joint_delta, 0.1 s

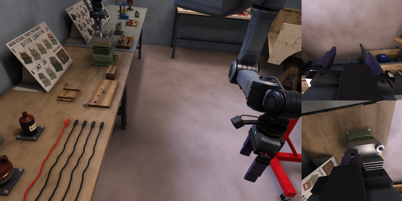R joints 111 119 -122 54 -74 0 164, 9 -807 215, 0 1 -100, -69 72 1, 16. L joints -3 -2 31 113 19 -105 69, 361 442 193, 13 -4 -99, 87 48 9, 94. Torso joints 628. Base. Camera 880 488 673, -63 -54 -57, -69 72 8

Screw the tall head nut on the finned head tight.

R505502501495501499513515 B500500500
